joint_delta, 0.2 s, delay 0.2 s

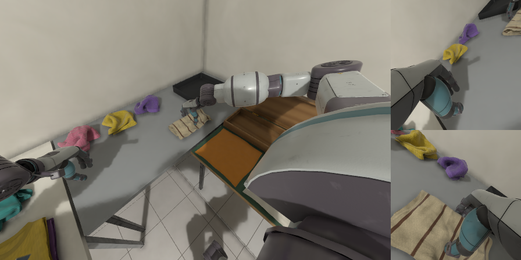R joints 73 81 -69 112 48 -43 48, 648 -467 827, 0 0 -100, 100 -1 0, 73, tips 22 9 153, 30 104 154, 6 101 154. L joints 96 53 -82 123 50 -62 45, 650 95 922, 1 0 -100, -86 50 -1, 30, tips 21 -33 153, 30 -83 155, 6 -83 155. Torso joints 452. Base. Head -45 48. Camera 185 -55 1407, 47 -47 -74, -71 -71 0

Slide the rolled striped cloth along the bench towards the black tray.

R496505500490503516491485t499507500i500494500m500499500 L500499500499500499500499t500500500m500500500 B500500500
